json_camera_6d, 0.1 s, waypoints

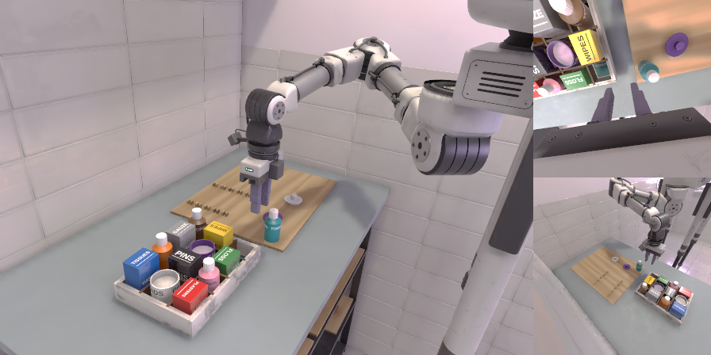R -15 60 836, -6 90 44, 46 -36 81, 31. Base. Camera 562, 6 -90 -44
{"arm": {"position": [-0.015, 0.060, 0.836], "rotation": [-0.885, -0.250, 0.394, 0.463, -0.364, 0.808], "gripper": 0.031}, "base": [0.000, 0.000, 0.000]}

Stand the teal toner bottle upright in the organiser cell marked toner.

{"arm": {"position": [0.018, 0.060, 0.897], "rotation": [-0.883, -0.252, 0.395, 0.465, -0.369, 0.805], "gripper": 0.031}, "base": [0.000, 0.000, 0.000]}
